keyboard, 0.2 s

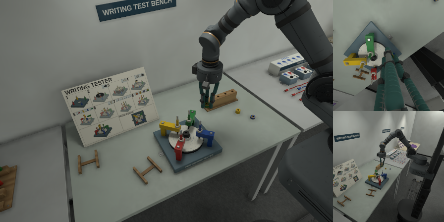R 143 585 697, 0 100 0, 91 0 42, 24. Base. Camera 786, -4 66 75, 100 7 0

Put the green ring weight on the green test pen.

> a40 r13 x4
